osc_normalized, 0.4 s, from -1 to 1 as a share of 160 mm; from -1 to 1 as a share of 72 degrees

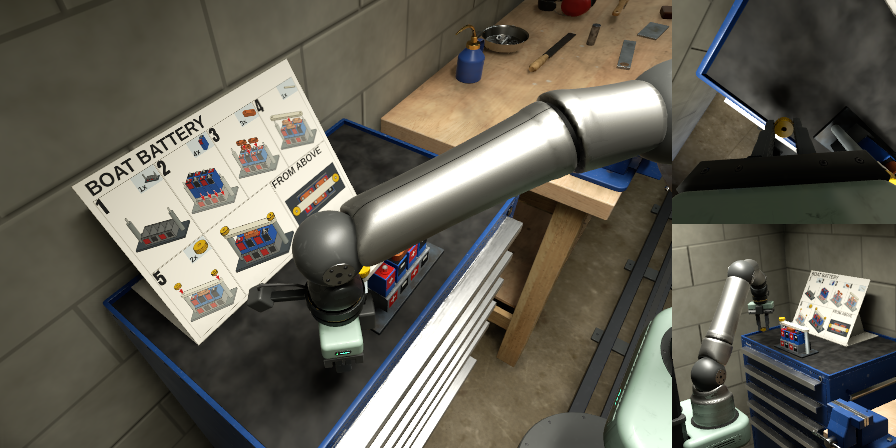R 483 390 1030, 1 0 -100, 72 -70 1, 25. Camera 269 608 1603, 47 -51 -72, -78 -63 -7

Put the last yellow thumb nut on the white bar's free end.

[0.050, -0.376, 0.449, 0.003, 0.004, 0.360, 0.99]
